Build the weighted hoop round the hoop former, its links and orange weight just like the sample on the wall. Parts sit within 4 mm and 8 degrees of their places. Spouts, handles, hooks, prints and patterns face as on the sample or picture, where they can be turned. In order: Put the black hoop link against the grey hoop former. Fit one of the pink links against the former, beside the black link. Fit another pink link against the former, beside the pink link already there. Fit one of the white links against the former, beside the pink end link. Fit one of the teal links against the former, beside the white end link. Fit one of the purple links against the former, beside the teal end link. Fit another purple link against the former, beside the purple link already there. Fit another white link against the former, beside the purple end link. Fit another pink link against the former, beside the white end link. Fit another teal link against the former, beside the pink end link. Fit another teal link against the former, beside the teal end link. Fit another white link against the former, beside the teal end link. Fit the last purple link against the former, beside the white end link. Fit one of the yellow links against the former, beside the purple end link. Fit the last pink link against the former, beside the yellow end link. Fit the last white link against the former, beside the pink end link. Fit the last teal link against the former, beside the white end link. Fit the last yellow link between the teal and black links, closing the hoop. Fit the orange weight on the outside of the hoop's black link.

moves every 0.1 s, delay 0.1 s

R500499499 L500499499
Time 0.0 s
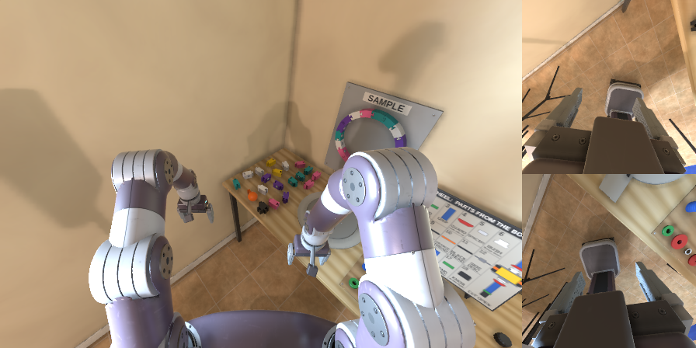C544 R540669322500600500600500499094e544547297 L440674365500600499600500499094e447565320 E501544

B501501498
B502503492
B505506483
B508508475
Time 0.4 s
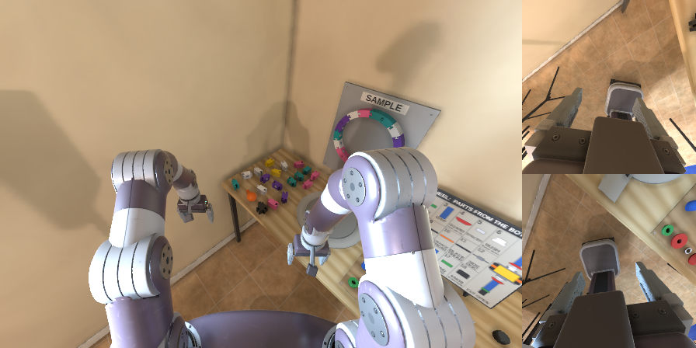C544 R540669323500600500600500499094e544547297 L440674366500600499600500499094e447565320 E501544

R500500500 B510511467
B513514459
B515516452
B517518445
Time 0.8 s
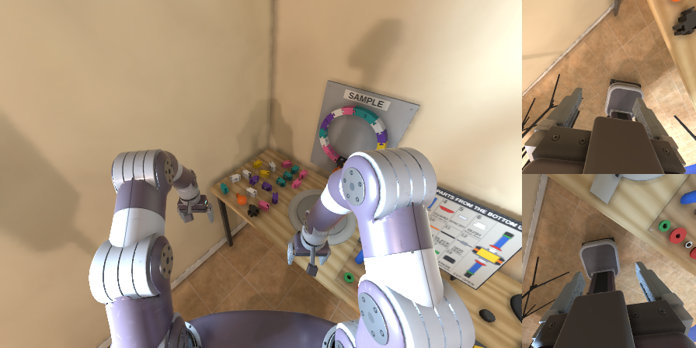C544 R540669323500600500600500499094e544547297 L440674366500600499600500499094e447566320 E501544

B519520439
B522522433
B523523428
B524524424
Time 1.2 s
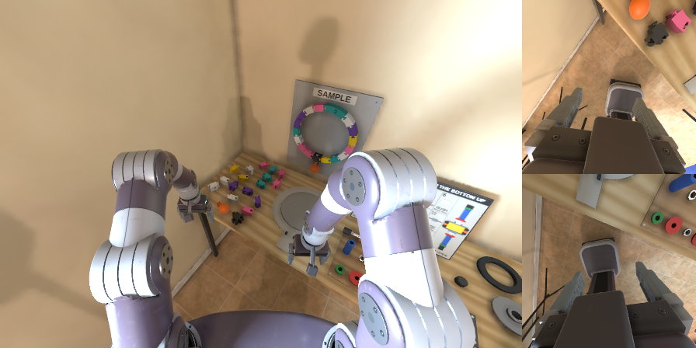C544 R541669323500600500600500499094e545547297 L440674366500600499600500499094e447566320 E501544

B525525421
B527526418
B527527417
B527527416
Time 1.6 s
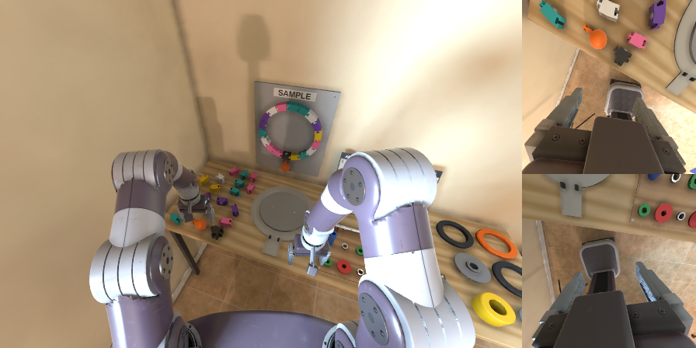C544 R541669323500600500600500499094e545547297 L440674366500600499600500499094e447566320 E501544

B527527416
B527527416
B526526418
B525525421
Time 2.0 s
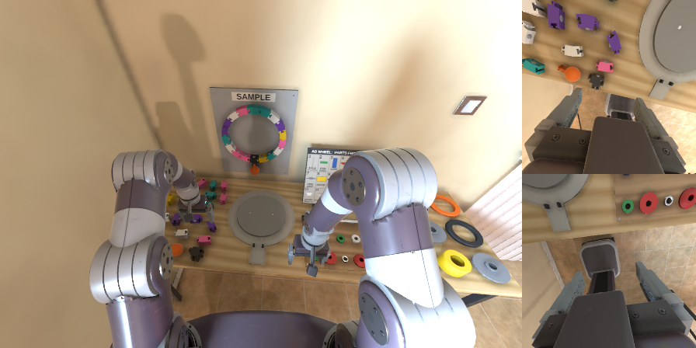C544 R541669322500600500600500499094e545547297 L441674366500600499600500499094e448566320 E501544

B524525424
B523524428
B522522433
B520519440
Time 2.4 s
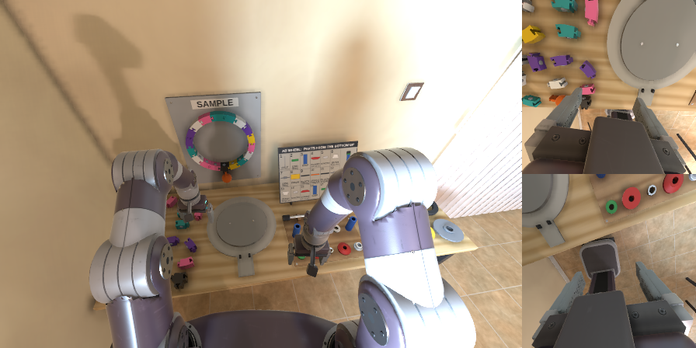C544 R541669322500600500600500499094e545547297 L441674365500600499600500499094e448565320 E501544

B517518446
B515516452
B512513459
B510511467
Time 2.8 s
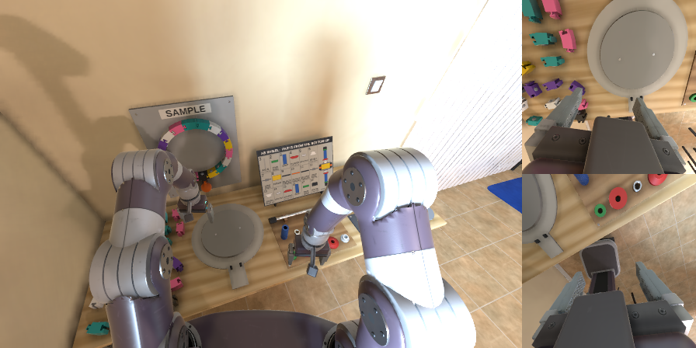C544 R541669322500600500600500499094e545547296 L440674365500600499600500499094e447565318 E501544

B507508475
B505506484
B503503492
hold
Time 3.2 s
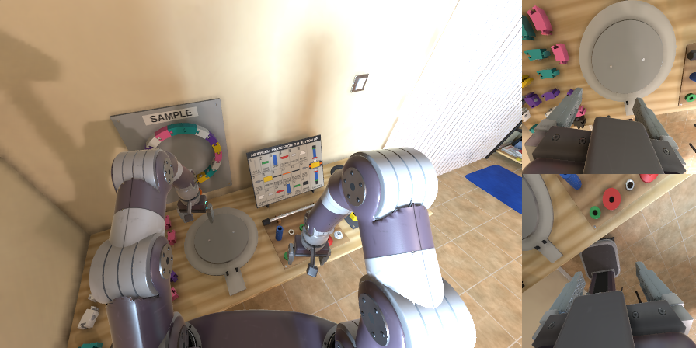C544 R541669322500600500600500499094e545547296 L440674365500600499600500499094e447565320 E501544

hold
hold
E512503
E538510
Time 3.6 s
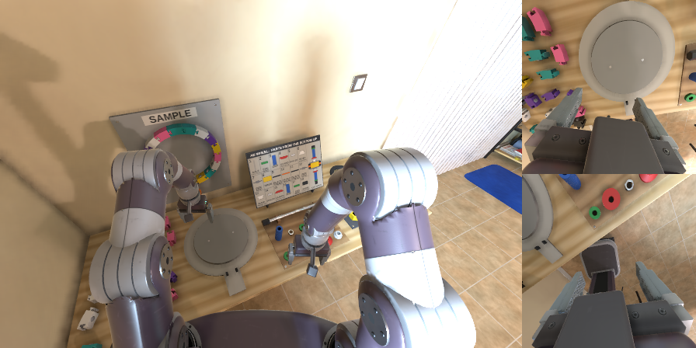C544 R541669322500600500600500498094e545547297 L441674366500600499600500498094e448565320 E501544

E572519
E601526
E616530
E612529
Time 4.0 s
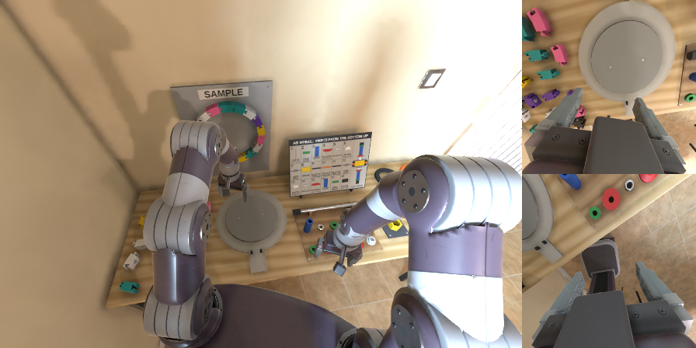C548 R567668308500600500595500469094e563546282 L484672379500600499595500469094e477564334 E518548

E589524
E555515
hold
hold
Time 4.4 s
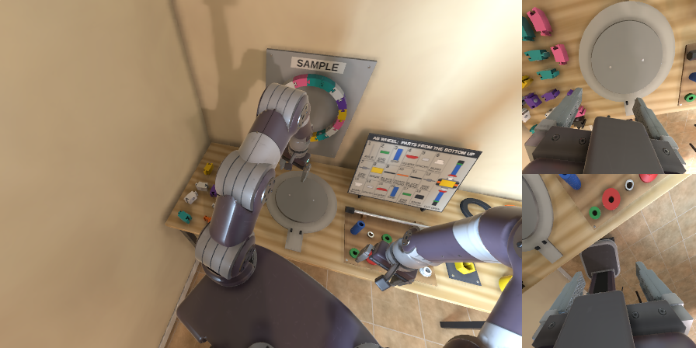C554 R591666281500600500577500436094e578544259 L540670377499600499577500437094e516562338 E539554

hold
hold
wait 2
R505499495500503500500 L493499495500497500478
R512499489501507500500 L484499490501494499500
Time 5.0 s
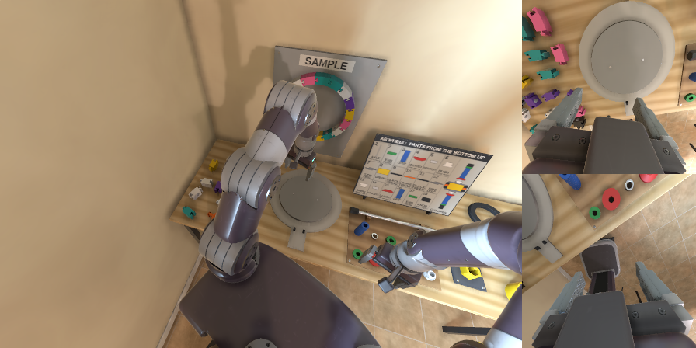C554 R591666280500600500576500435094e578544257 L541670377499600499577500436094e517561337 E540554

R520499481501512500500 L473499483501490499500
R527499474500516500500 L463498477500486500500
R531500465499520500500 L453498471500481500500
R533500458499524499500 L445499467500478500500
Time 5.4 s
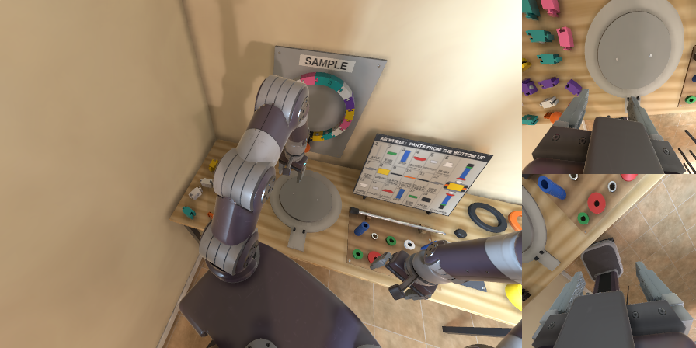C554 R601666272499600501562501422094e585543251 L528670369500600500587500450072e509555333 E540554

R531499453500525499500 L442499465500478501500
R527499450500525499500 L441499465499478501500
R522500448499526499500 L441499465499477501500
R517500447498526499500 L441500466500477501500
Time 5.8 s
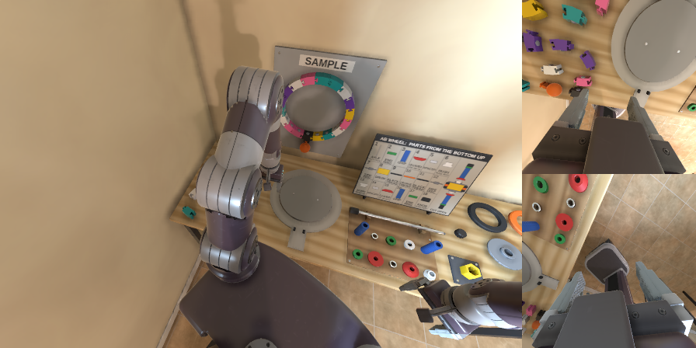C554 R613666252499600502530502405094e593543239 L504670355501600500598499481072e495549328 E540554

R512499446498525500500 L444501467500478501500
R507499446499525500500 L449502470499480501500
R502500451499523499500 L458503475499484501500
R499500459499519499500 L467505480500488501500
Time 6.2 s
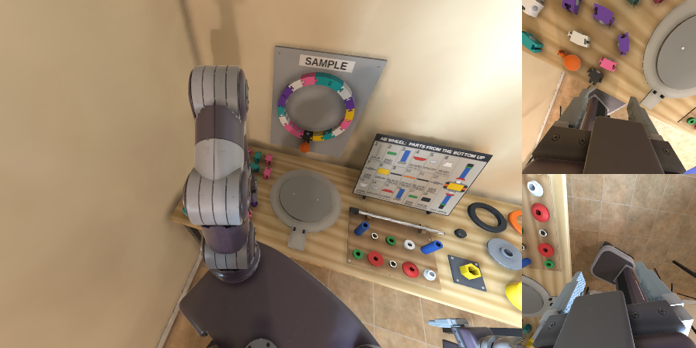C554 R618666231500600502493502400094e595543226 L482671342501600500599499512072e482547325 E540554

R498499470498514500500 L477506487500492501500
R497499480498509500500 L486506492500495501500
R498500490499505500500 L493504497
hold
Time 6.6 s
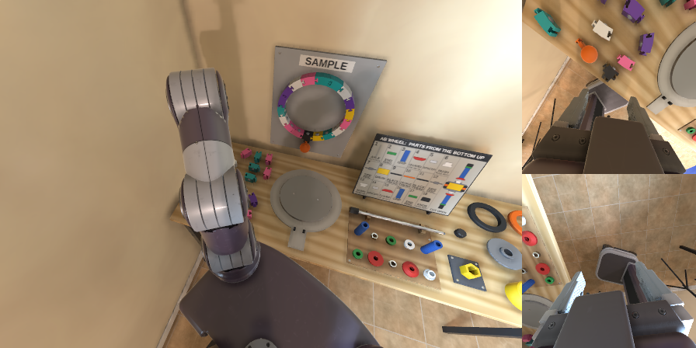C554 R617666220500600501475501403094e595543221 L474673337500600501597500522072e477548325 E540554

hold
hold
R500501500 L499501500
R500506500e501506500 L499506500e499506501
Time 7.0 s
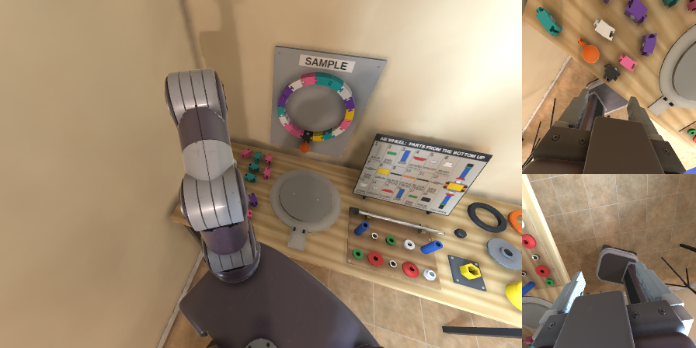C554 R617666219500600500474500403094e595543221 L474674337500600501597500522072e477549325 E540554

R500513500e500514500 L500513500e500513501
R500520500e501520500 L500519499e500520502
R500524499e505523500 L500524500e499524505
R500523499e504522500 L500523500e499523504
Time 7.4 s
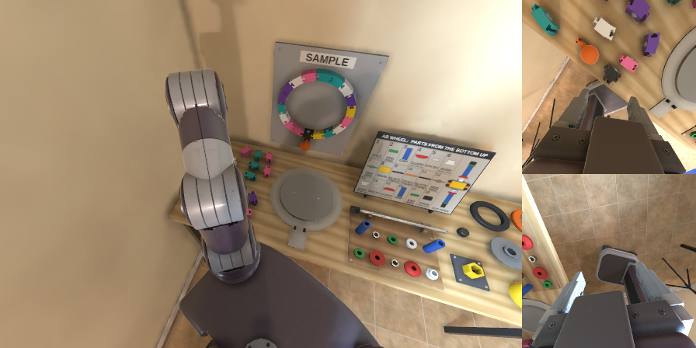C554 R617667219500600500474500403094e596545221 L474675337500600501597500522072e476551326 E540554

R500520500e501520500 L500520500e500521501
R499518500e499518501 L500517500e500518498
R499518500e499519500 L500518500e500519499
R500519500e500519500 L500519499e500520500
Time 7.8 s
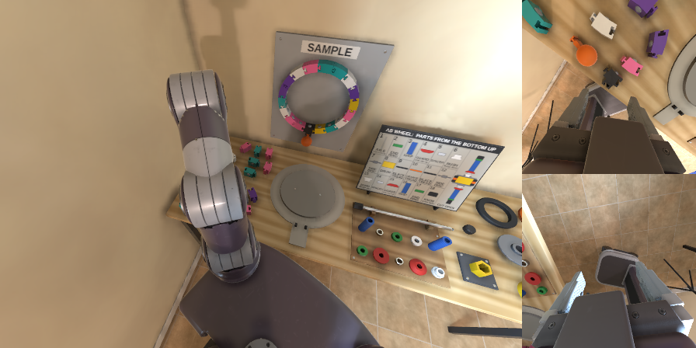C554 R617668219500600500474500403094e597545221 L474675337500600501598500522072e476551327 E540554

R500519500e500520500 L500520499e500520500
R500518500e499519500 L500519500e500519499
R499518499e499519500 L499518500e500519499
R499518499e499519500 L499517500e500518499
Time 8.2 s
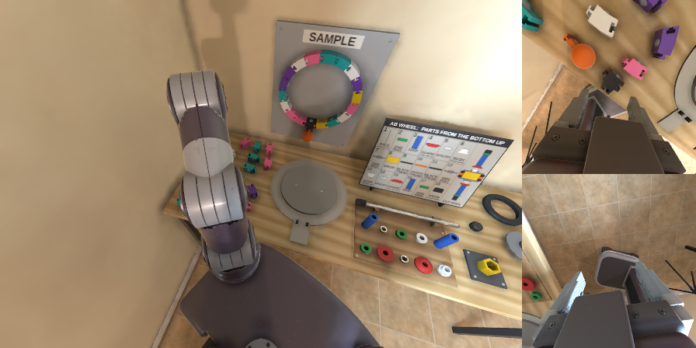C554 R617668219500600500474500403094e596545221 L474676337500600501598500522072e476551326 E540554

R500519500e500519500 L500518500e500519500
R500516500e498518501 L500517500e501518498
R500511500e494513501 L500511500e501513494
hold
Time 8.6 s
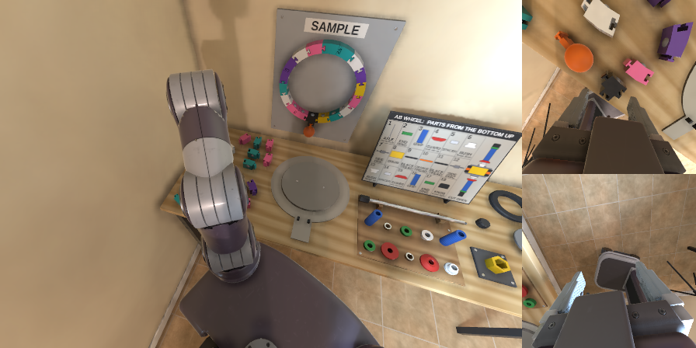C554 R617667219500600500474500403094e595544221 L474675337500600501598500522072e476550325 E540554

hold
hold
hold
hold
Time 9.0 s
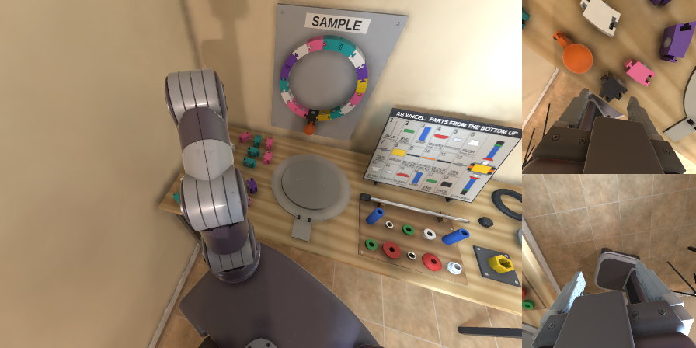C554 R617666219500600500474500403094e595543221 L474674337500600501598500522072e477549325 E540554

L500500499499495500494
L500500499499489500500
L501500500500482500500
L501500500500475500500
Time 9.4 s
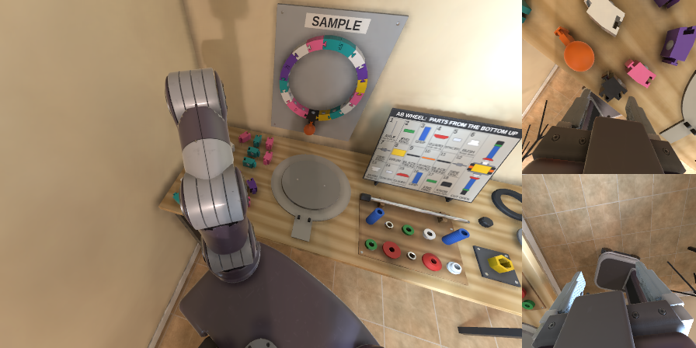C554 R617666219500600500474500403094e595543221 L474674337500600500595500533066e477549325 E540554

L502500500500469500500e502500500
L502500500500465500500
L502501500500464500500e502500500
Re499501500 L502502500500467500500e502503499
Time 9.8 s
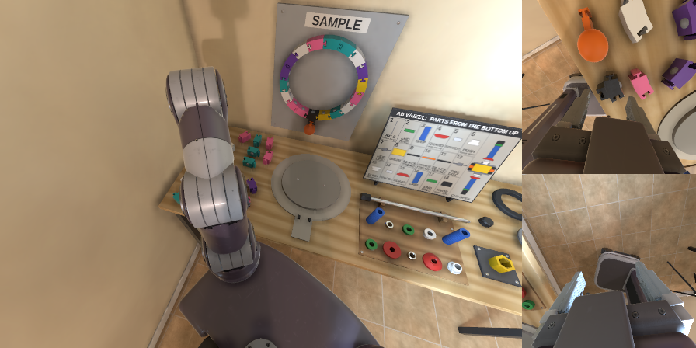C554 R617666219500600500474500403094e594543221 L475673337500600500569500572066e477548326 E540554

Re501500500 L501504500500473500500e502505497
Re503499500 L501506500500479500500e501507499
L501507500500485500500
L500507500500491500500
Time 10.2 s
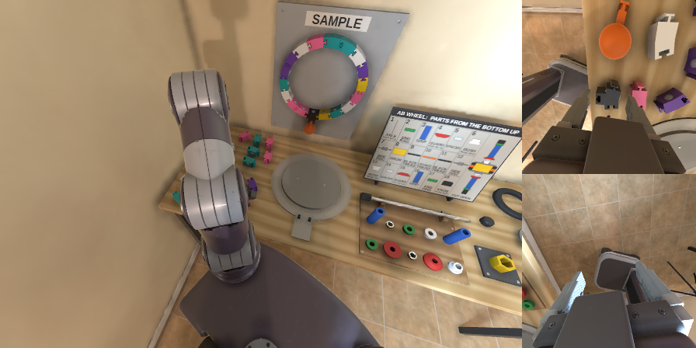C554 R617665219500600500474500403094e595542221 L475675337500600500541500591066e478549326 E540554

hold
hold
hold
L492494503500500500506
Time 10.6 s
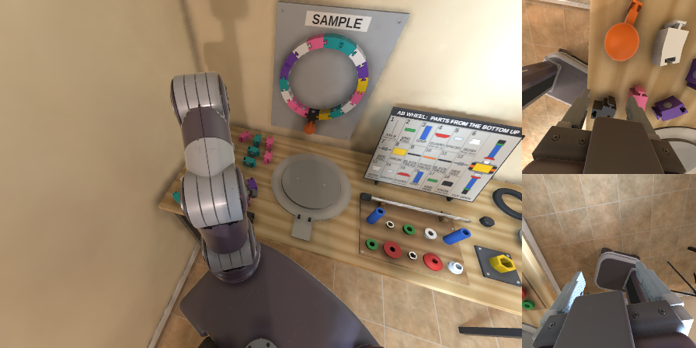C554 R617665219500600500474500403094e595542221 L475677337500600500533500594066e477551327 E540554

L483489508
L471486515
L461485521
L452488524
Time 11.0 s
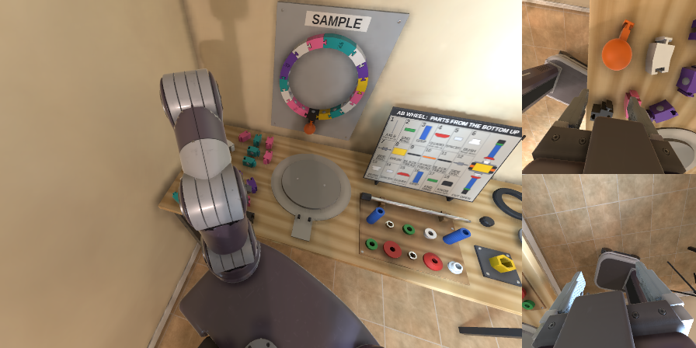C554 R617665219500600500474500403094e595542221 L466672342501600500533500594072e471548324 E540554

L449492525500500501500
L455495523
L465497518
L476499512
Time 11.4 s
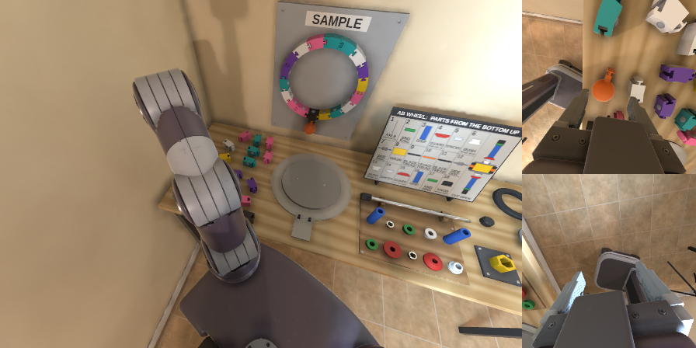C554 R617665219500600500474500403094e595542221 L449669351501600500533500594072e464549325 E540554

L486500507
L494499503
hold
L500499500
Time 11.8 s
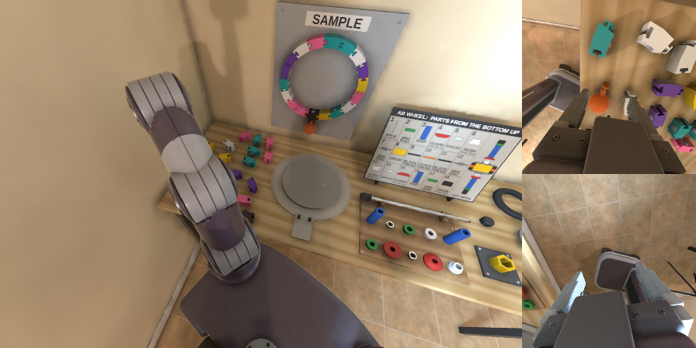C554 R617665219500600500474500403094e595542221 L442669354500600500533500594072e460551326 E540554

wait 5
L501499500
hold
L500499500
hold
B501497499
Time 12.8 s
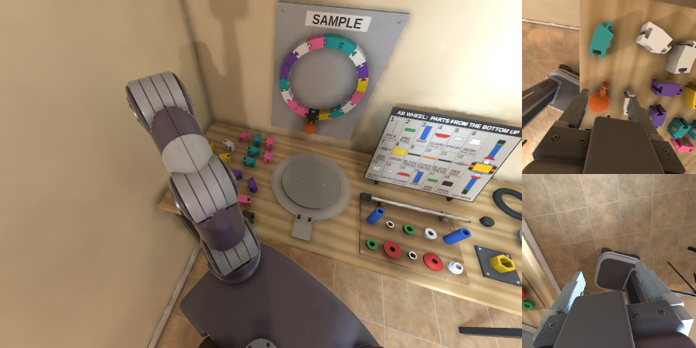C554 R617665219500600500474500403094e595542221 L442668354500600500533500594072e460551326 E540554

B503487498
B506473497
B508459496
B510449495
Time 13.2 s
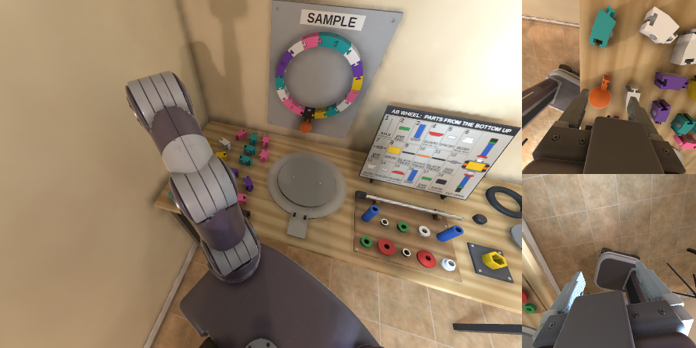C554 R618664219500600500474500403094e597542220 L443669354500600500533500594072e462551325 E540554

B511442494
B512440494
B512443495
B510449495
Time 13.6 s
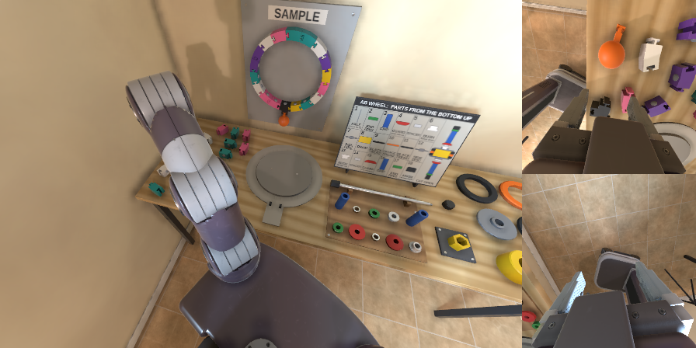C554 R617665220500600500474500403094e594542222 L442668355500600500533500594072e460551326 E540554

B508458496
B506470497
B504484498
hold
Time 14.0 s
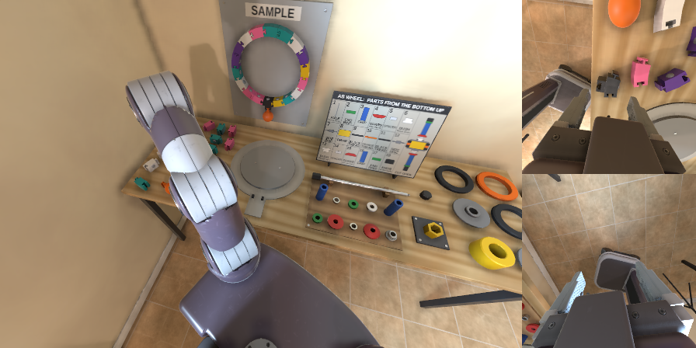C554 R616665220500600501474501403094e593542222 L441668355499600500533500594072e459551327 E540554

hold
hold
hold
hold
